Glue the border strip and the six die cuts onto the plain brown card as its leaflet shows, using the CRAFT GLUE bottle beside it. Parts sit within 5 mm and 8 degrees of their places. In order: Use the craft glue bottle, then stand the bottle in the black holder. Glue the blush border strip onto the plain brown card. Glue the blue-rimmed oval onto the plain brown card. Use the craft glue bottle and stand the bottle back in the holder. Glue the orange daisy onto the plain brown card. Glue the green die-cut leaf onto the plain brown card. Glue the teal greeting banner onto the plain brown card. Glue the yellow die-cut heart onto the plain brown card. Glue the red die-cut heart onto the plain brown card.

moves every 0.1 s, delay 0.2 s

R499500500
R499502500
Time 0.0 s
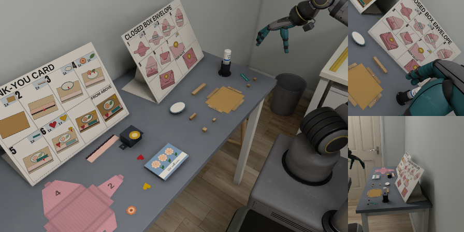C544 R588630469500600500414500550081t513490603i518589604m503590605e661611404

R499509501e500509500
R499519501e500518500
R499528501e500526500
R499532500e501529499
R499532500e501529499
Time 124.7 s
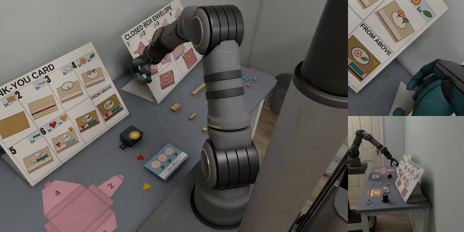C544 R472654453499600501422499562020t513517590i514562592m505536563e524568376

R502498499500500500500 B512500500
hold
hold
hold
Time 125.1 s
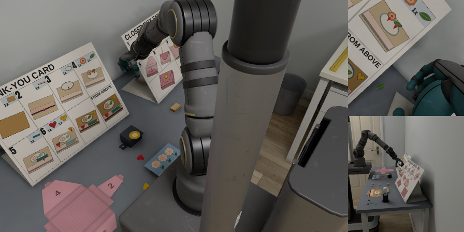C544 R464654459500600500422500562020t513517590i514562592m505536563e515568383

hold
hold
hold
R495513505
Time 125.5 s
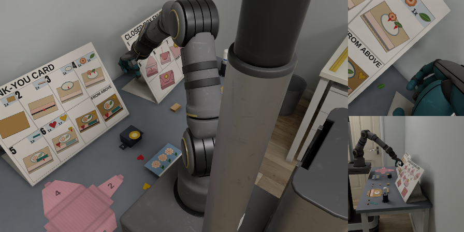C544 R464654459500600500422500562020t513517590i514562592m505536563e515568383

R489528510
R482545516
R478554519500499500500
R475556521
R474553522
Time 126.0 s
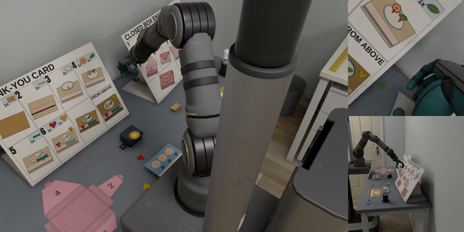C544 R461661461500600500422500562020t513517590i514562592m505536563e513572388

R474546522500500500500
R474539521
R475532519
R478526517
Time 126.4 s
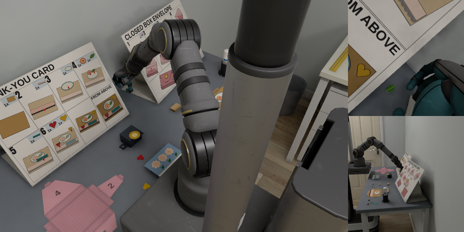C544 R453679468500600500421500561020t513517590i514562592m505536563e507587399

R485516511
R492508506
hold
hold
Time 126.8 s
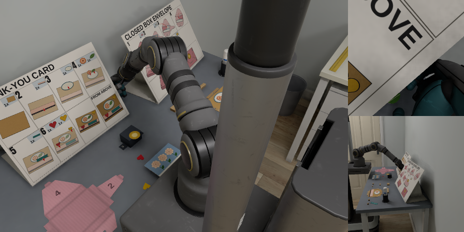C544 R445689474500600499421501561020t513517590i514562592m505536563e500600403

hold
hold
R498507502
R496514503
R496516503
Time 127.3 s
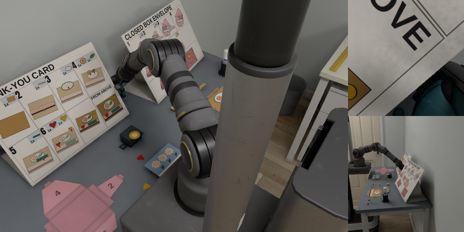C544 R444690474500600500421500561020t513517590i514562592m505536563e499601403

R497513501
R499509500
R499506500
hold
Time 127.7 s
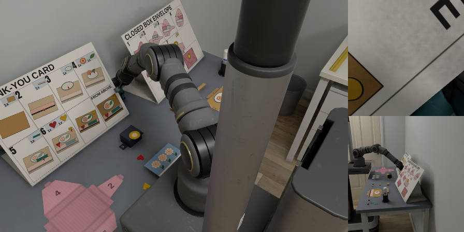C544 R443694475500600500421500561020t513517590i514562592m505536563e498605404

hold
Ri500501500
Rt501505500i501495500
Rt501510500
hold
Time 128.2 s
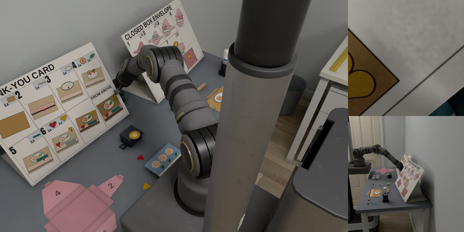C544 R443695475500600500421500561020t513517590i514561591m505536563e498606404

Rt500501500i500495500
Rt500499500
Rt500499500i500496500
Rt500502500
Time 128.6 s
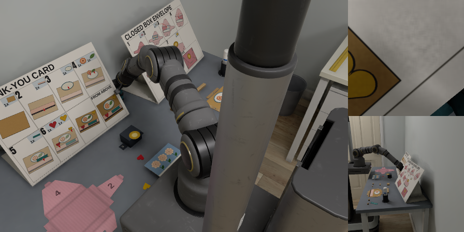C544 R443696475500600500421500561009t514525590i515556591m505536563e498606404

Rt500499500i500499500
Rt500500499i500499500m500500499
Rm500500498
hold
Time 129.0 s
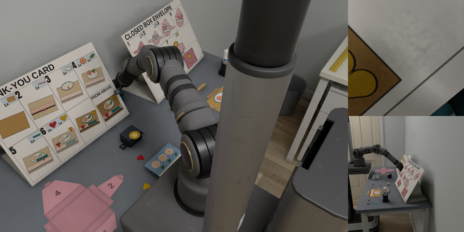C544 R443696475500600500421500561007t514525590i515553591m505536562e498606404

hold
Rm500500499
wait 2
R507500495
R514500490
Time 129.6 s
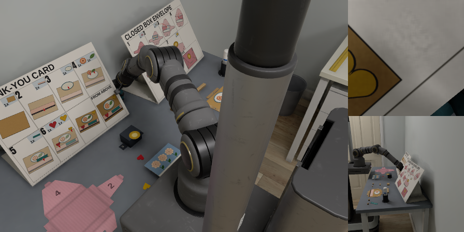C544 R443696475500600500421500561007t514524590i515552591m505536560e498606404

R520500486
R522500483
R519500485
R512500490
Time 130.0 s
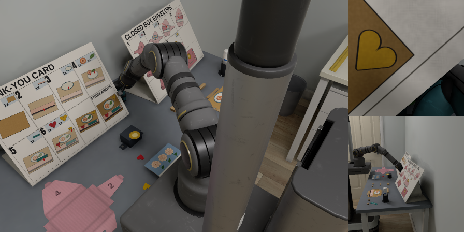C544 R446696473500600500421500562007t514524590i515552591m505536560e502603405

hold
hold
hold
R498500501
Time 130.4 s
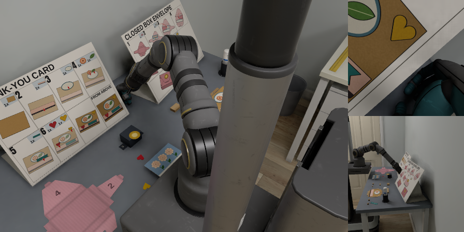C544 R451696469500600500421500562007t514524590i515552591m505536560e507599405

R497500502
R504500497
R513500490
R521500484
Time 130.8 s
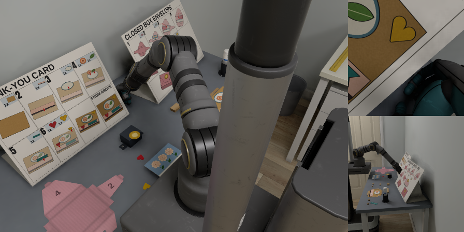C544 R451696469500600500421500561007t514524590i515551591m505536560e506599405

R524500482
R524500482
R523500481
R523499481
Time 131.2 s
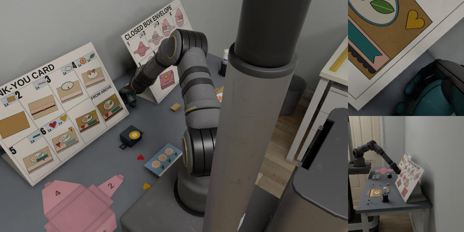C544 R458696465500600500421500562007t514524590i515552591m505536560e513595405

R523499481
R524500482
R524500482
R524500482t500501501m500500503
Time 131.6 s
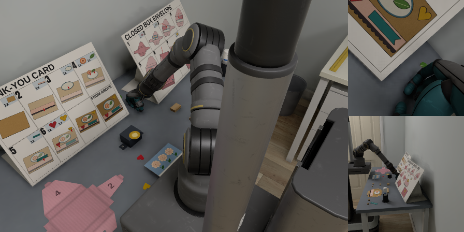C544 R466695458500600500421500562007t514524590i515552591m505536560e522592405

R523500482m500500502
R522500483i500499500m500500501
R519500485m500500499
R513500490t500499500i500501500
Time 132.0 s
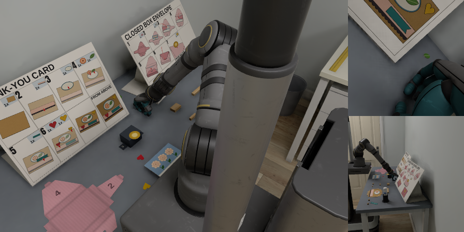C544 R474696453500600500421500562006t514525590i515552591m505536562e532590403

Rt500496500i499505500m500500501
Rt500495500i499507500
hold
hold
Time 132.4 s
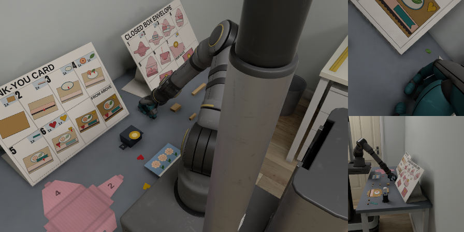C544 R478696449500600500421500562010t514523590i515554591m505536562e538589401

Ri500502501
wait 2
R500492500
R500484500
R500476500
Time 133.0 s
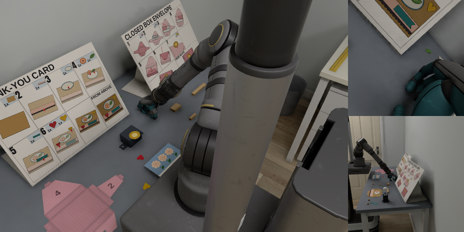C544 R478695449500600500421500561014t514520591i514558592m505536562e538589401

R499474500
R499481500
hold
R500497500
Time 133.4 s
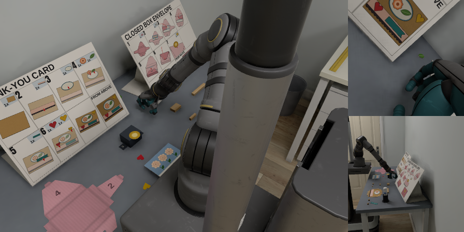C544 R478688449500600500421500561015t514520591i514559592m505536562e537584398

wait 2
Rt500499501i500501501
Rt500495507i499507508m499501510
Rt500484513i501518513m499510528
Rt499475511i502524510m498535539
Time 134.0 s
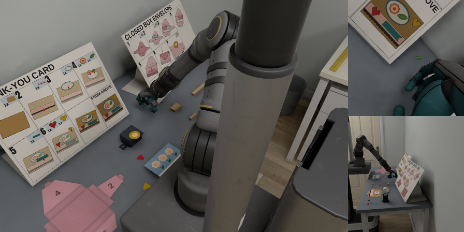C544 R478687449500600500421500561015t514520591i514559592m505536562e536582397

Rt499476505i504519504m499546531
Ri502508500m499538514
Rt499493499i502504499m500521501
Rm500512499
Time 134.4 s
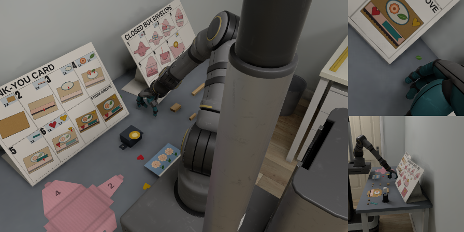C544 R478687449500600500421500561066t514497604i516585605m504565603e536582397

Rm500507500
Rt500499500
hold
hold
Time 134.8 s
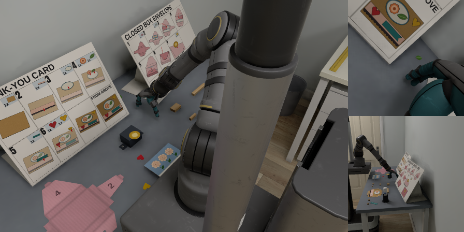C544 R478687449500600500421500561081t513490603i518589604m503589605e536582397

R489500510501499499500
R478500520502498498500
R465500531502496496500
R457500538503496495500
